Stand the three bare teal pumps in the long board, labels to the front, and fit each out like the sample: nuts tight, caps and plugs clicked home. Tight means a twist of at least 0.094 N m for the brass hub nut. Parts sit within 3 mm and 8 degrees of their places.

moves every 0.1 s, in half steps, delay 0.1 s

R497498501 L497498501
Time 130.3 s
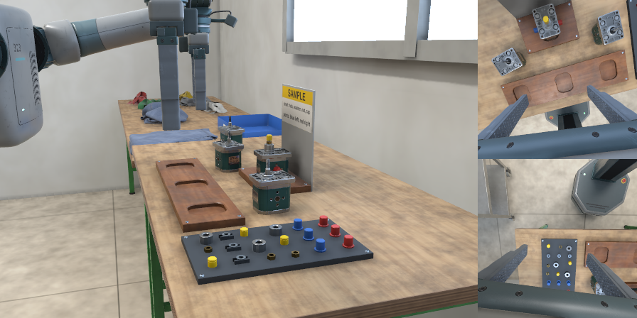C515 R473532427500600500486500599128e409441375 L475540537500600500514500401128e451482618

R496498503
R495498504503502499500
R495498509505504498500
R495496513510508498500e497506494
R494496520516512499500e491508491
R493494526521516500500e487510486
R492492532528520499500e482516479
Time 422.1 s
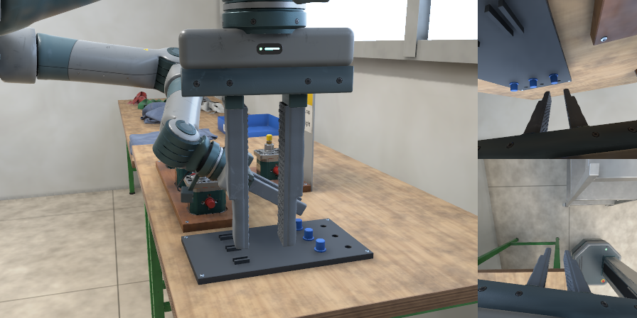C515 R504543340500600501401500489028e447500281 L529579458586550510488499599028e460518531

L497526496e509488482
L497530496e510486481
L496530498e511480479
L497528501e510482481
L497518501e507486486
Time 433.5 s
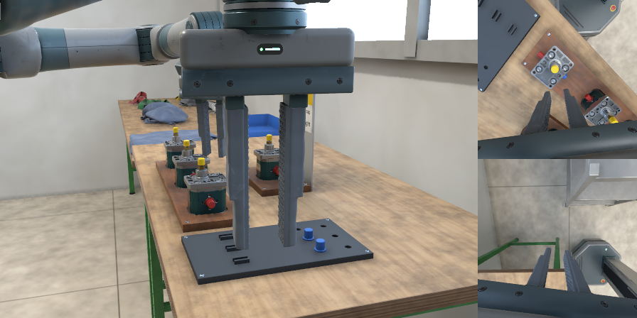C515 R504544340500600501401500489028e447500280 L487563495505599511410500543028e440503563

L559516440530538482500
L559516439529538479500e561486410
Re504500502 L560516437527538478500
L563514436526538477500
L563512436525538475500
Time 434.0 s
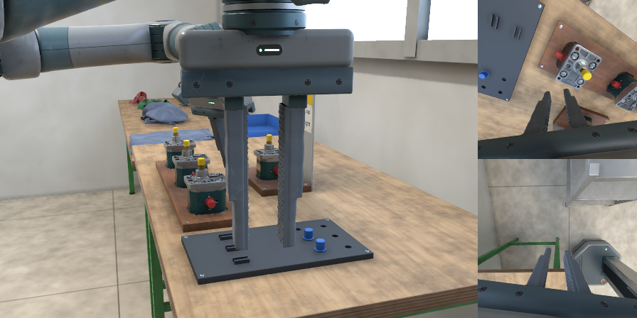C515 R504544340500600501401500489028e448501281 L499567483521594527423499564028e454500546

L561514435523538474500
L562516433521538473500
L562514433519538472500
L563512432519538469500
L561512431519540469500
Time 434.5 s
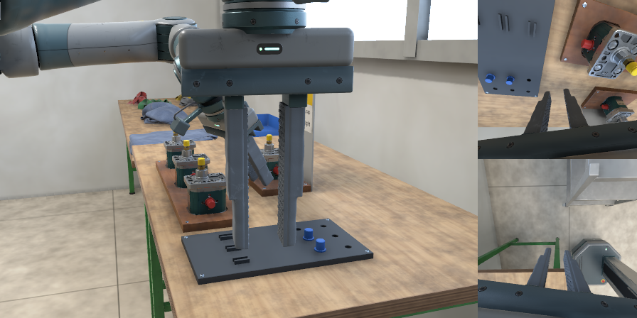C515 R504544340500600501401500489028e447500281 L512570469545583532442499582028e461499530

L562512429517540468500
L562512426514540469500
L561512428512538468500
L560512430511538467500
L551518437511536467500e511522465
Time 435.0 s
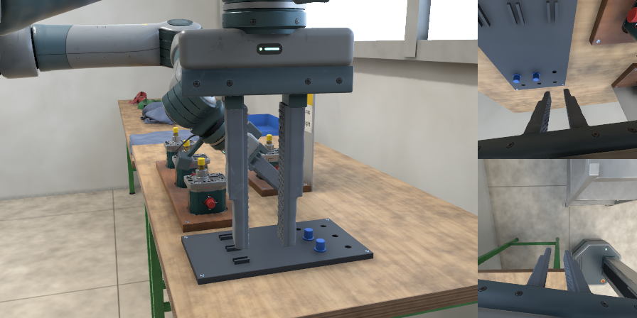C515 R504543340500600501401500489028e447500281 L525572455569568526465499594028e465502519

Re502500501 L540528449508536468500e505528478
L528532465506530472500
L515530481502524479500
L506522489501516485500
hold
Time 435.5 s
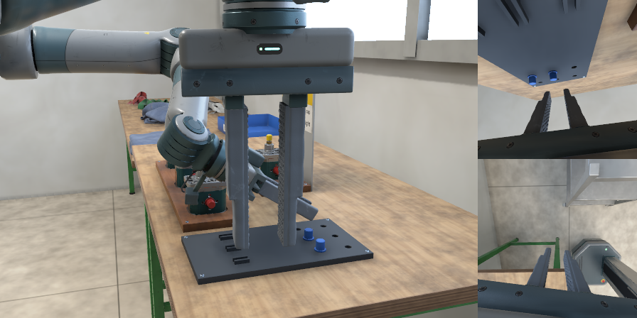C515 R504543340500600501401500489028e448500281 L532578447584552513485499599028e467507515

hold
hold
L497498501500502500500
hold
hold
